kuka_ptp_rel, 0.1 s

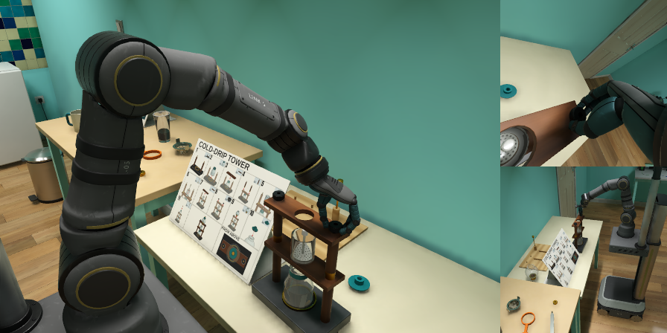R joints 18 9 16 115 -48 47 90, 469 -103 293, 0 1 -100, 47 -88 -1, 21, tips 13 22 104, 17 57 105, 3 55 105. Torso joints 569. Base. Camera -41 -431 708, 59 68 -44, 75 -66 -1

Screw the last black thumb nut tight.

PTP_REL {A1 -1.68, A2 4.46, A3 -0.99, A4 -6.20, A5 2.90, A6 8.33, A7 7.54}
GRIP(6.9)
SET_thumb({thumb_x -0.4, thumb_y -1.2, thumb_z 0.1})
SET_index({index_x -0.1, index_y 1.0, index_z 0.0})
SET_middle({middle_x -0.1, middle_y 0.9, middle_z -0.3})
